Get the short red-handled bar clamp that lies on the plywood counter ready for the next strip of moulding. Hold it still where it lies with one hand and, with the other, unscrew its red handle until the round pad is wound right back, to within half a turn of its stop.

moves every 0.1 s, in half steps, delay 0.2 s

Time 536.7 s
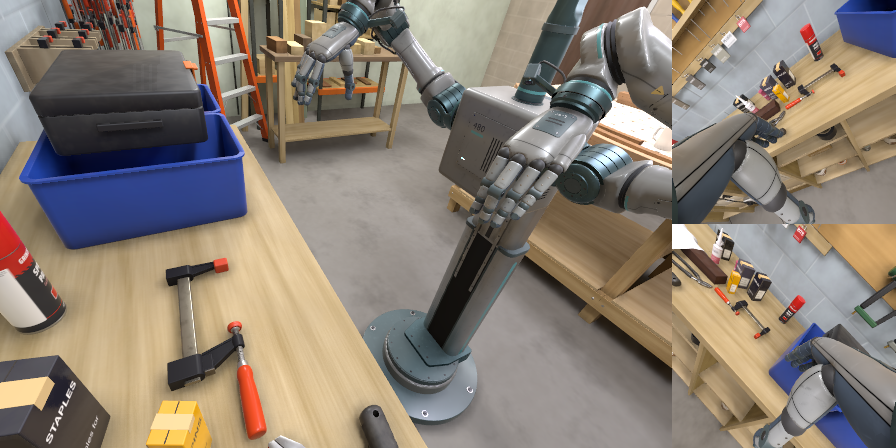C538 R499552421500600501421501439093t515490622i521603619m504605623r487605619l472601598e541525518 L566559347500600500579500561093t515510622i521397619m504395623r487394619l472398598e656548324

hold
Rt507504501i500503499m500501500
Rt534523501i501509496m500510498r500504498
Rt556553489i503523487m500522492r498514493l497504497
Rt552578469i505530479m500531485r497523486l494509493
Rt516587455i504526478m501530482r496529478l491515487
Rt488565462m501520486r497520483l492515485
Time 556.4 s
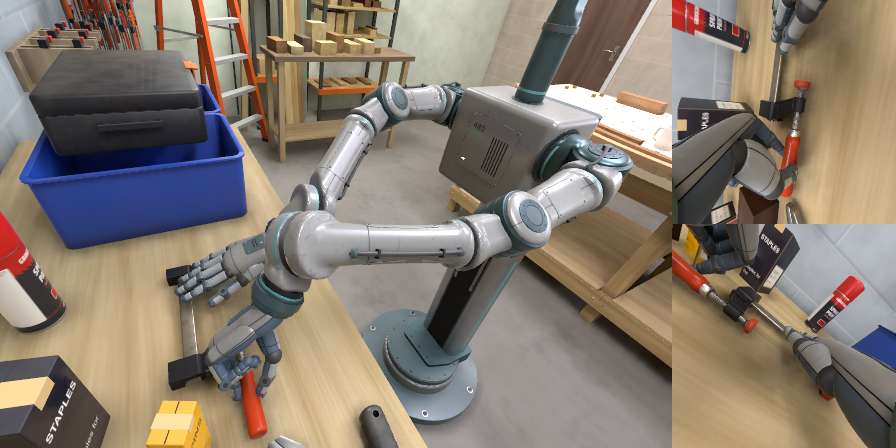C538 R465625347480598491411479460026t555604575i527641591m505650597r482642592l460620581e533558436 L481614301521585452597476501000t518464621i515431623m507467570r493471564l483469557e575573349

L506506502484500537500r499500500
L507506505478500550500
L508504506477502555500
L505504506479502551500
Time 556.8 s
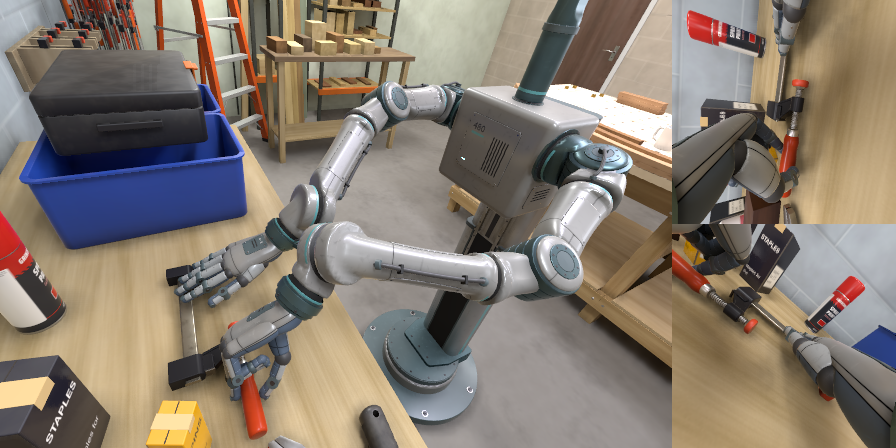C538 R465625347480598491411479460026t555604575i527641591m504649597r482642592l460620581e533558436 L482615300502582442600500503005t518467621i516428623m507467570r493471564l483469557e588585338

L502502504485502536500t498500501i500504500m499497516r499498513l499499514e542556502
L501504503493502517500t499488496i501517497m499498513r499498510l500499512
Lt502474488i504532490m500499507r499499504l501499506
L499502497499500502500t504466480i507541482m500501496r500501496l502500497
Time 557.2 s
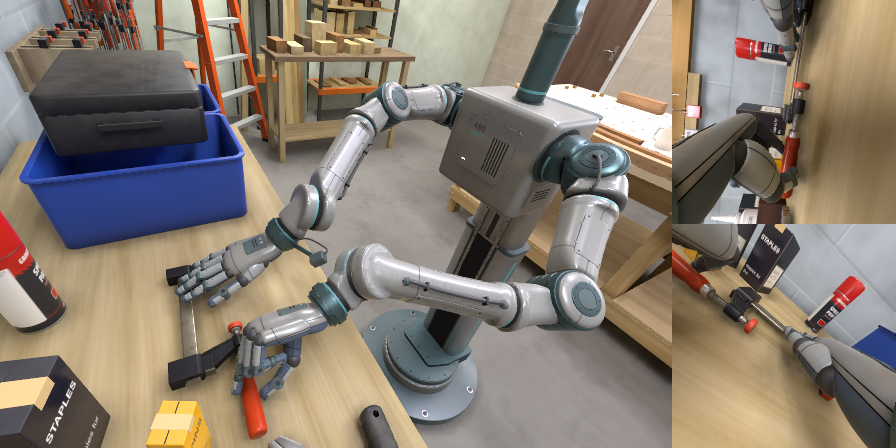C538 R465625347481598491411479460026t555604575i527641591m504649597r482642592l460620581e533558436 L482615301478570433595530501004t516467621i516429623m507466578r492470571l482469564e602598333

L498502496504498491500i507539483r500501496
L495500494512498472500t504466480i508539482m500501496r500501496l501500496
L493498493518500456500m500501496r500501496l501500496
L492498490522500447500m500501496r500501496
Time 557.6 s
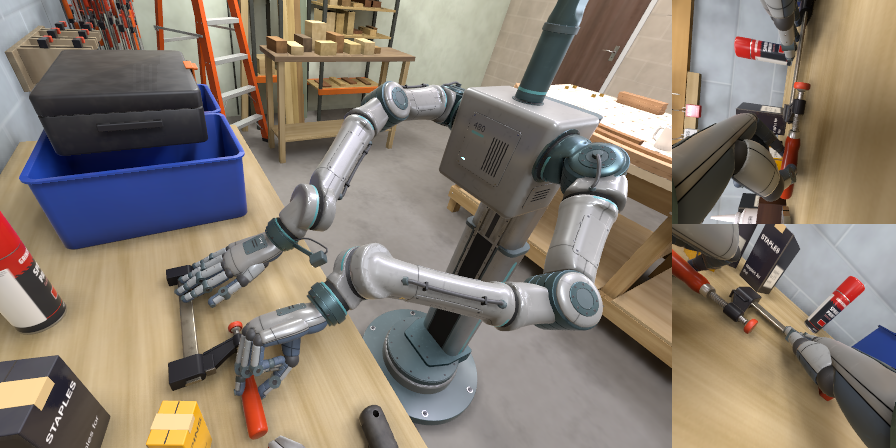C538 R465625347480598491411479460026t555604575i527641591m504649597r482642592l460620581e533558436 L482615300482573434596526502000t517463620i515433622m507466578r492470572l483469563e601599334

Rm500492509 L492500490522500447500m500501496r500501496l501500497
L494502491519500455500t503468481i508540483m500501496r500500496l500500497
L497504493516500467500t502469483i507538484r500500497
L499504494510498478500t501484493i503520495m500500499r500500499l501500500
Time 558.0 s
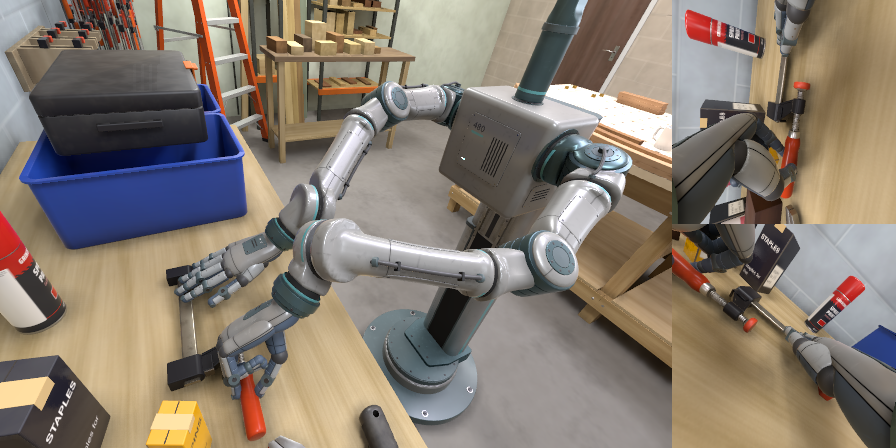C538 R465625347481598491411479460026t555604575i527641591m505650597r482642592l460620581e533559436 L481614300510584446599489503000t518463620i515433622m507467574r492471567l483469559e586584339

Rm499492508 L502506494505498489500t500501500i500501500m500499502r500500502l500500502
L503506495498500503500t500502500i500499500
L505506496490500518500m500500502
L507506497487500525500
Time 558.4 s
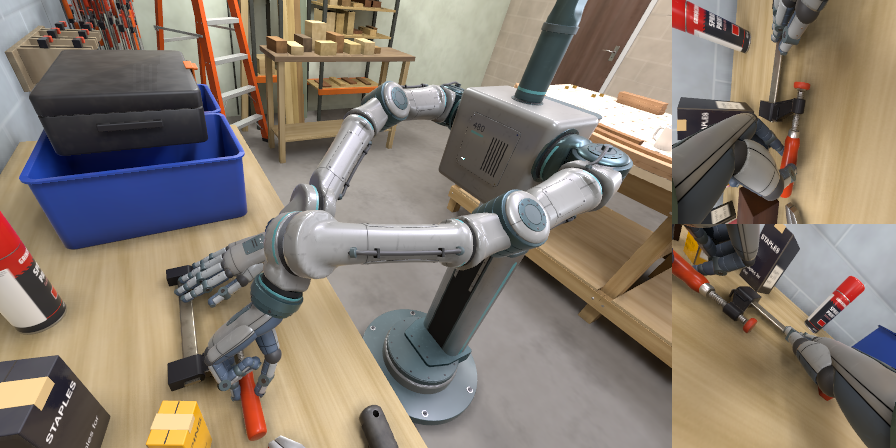C538 R465625347480598491411479460026t555604575i527641591m505649597r482642592l460620581e533558436 L481614301522585452597476502000t517463620i515430623m507467573r492471567l483469558e575573349

L506506499485500536500
L507506505478502550500
L507506507477502555500i500503500
L504506508480502550500
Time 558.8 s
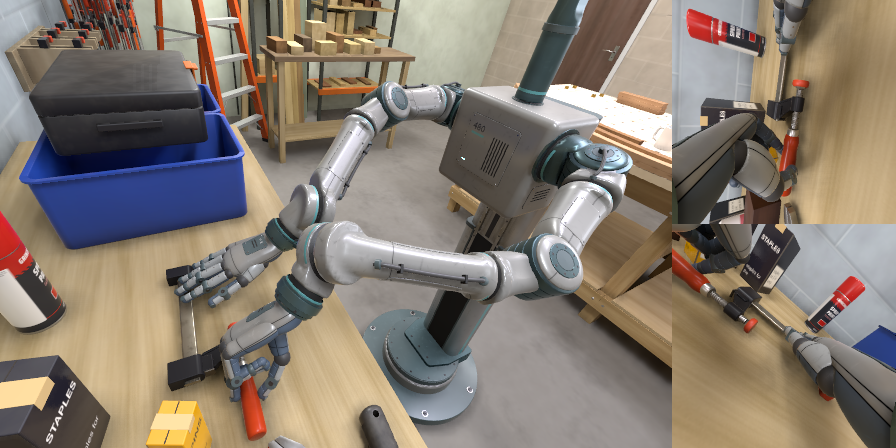C538 R465625347480598491411479460026t555604575i527641591m504650597r482642592l460620581e533558436 L482615300502582443600500504002t517465620i515429623m507467575r492471568l483469559e587584338

L501502506485502536500t499491497i502515497m499497510r499498508l500499510e544558504
L501502503492502519500t501477489i505530491m500498507r499499505l500499507
Rm501492509 Lt504467481i508541483m500499501r500499499l501500502
Li507539484m500501496r500501496l501500496
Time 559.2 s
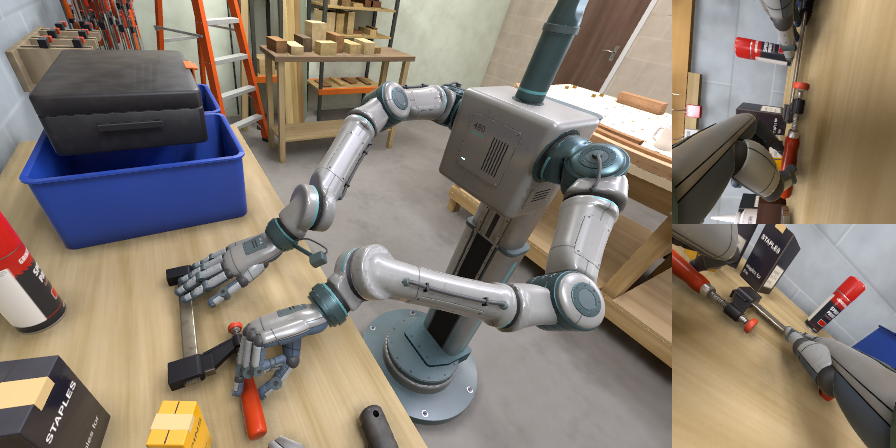C538 R465625347481598491411479460026t555604575i527641591m504649597r482642592l460620581e533558436 L482615300478570432595531501000t517464620i515431623m506466579r492471572l482469564e602599333

Rm500493509 Lt504467481m500501496r500501496
Lt503467480m500501496r500501496l501500496
Rm500494507 Li507539483m500501496r500501496l501500496
Lm500501496r500501496
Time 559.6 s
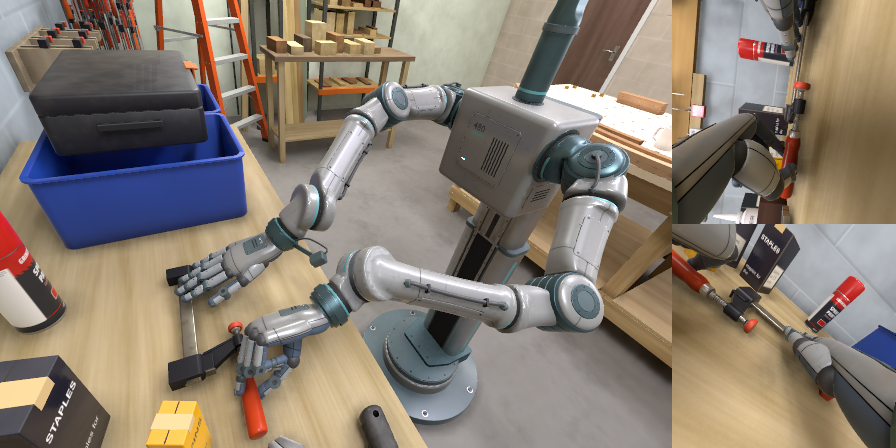C538 R465625347480598491411479460026t555604575i527641591m504650597r482642592l460620581e533558436 L482615300477570432595532501000t518462620i515432623m507467577r492471570l483469561e603600334

Lm500501496r500500496
L496502499502500489500
L493500495510500471500m500500497r500500497l500500499
L490498493519500455500
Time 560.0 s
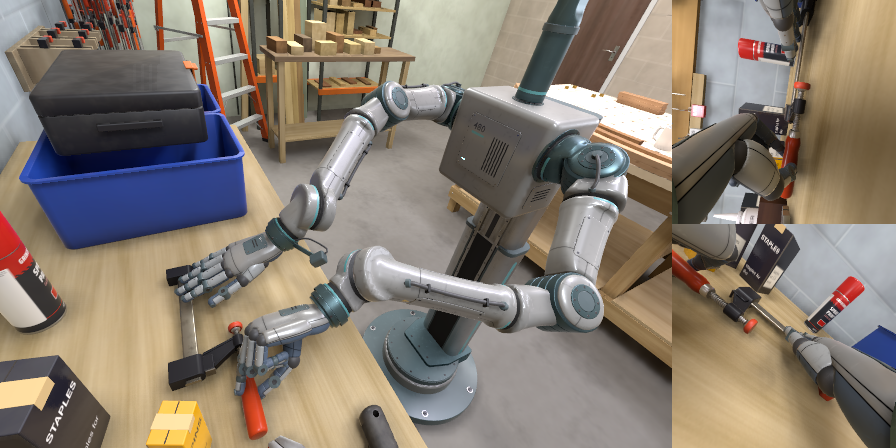C538 R465625347480598491411478460026t555604575i527641591m504649598r482642592l460620581e533558436 L482615300478570432595531501000t518462620i515432623m507468572r492472566l483469557e603600334

Rm501495506 L491498492525498447500
L491500492525498447500
Rm500495505 L493502493520500458500
Rm500495505 L495502494516500467500t503470483i507538485
